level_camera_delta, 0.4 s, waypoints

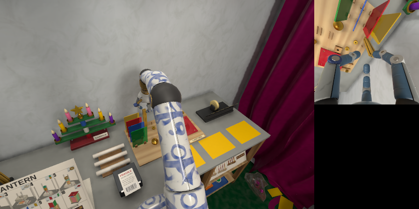R -72 633 714, -9 98 18, -44 -20 88, 35, tips 0 -26 146, 22 13 146, -22 13 147. Base. Camera 858, 0 65 76, 100 0 0

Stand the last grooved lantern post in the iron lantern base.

R485500539500500500501t500500500i500500500m500501500
